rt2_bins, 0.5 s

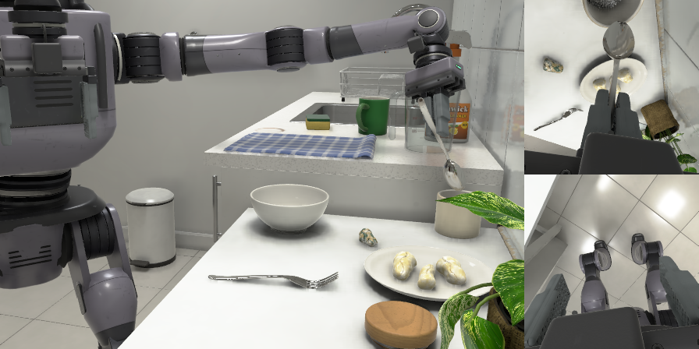R 404 2 232, 0 0 -100, 0 -100 0, 94. L 493 640 198, 42 -28 -86, 90 25 36, 9. Camera 1138 -107 349, -83 50 -24, 51 86 1

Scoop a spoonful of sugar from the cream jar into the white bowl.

0 128 128 128 128 128 128 0 127 131 115 127 126 128 254
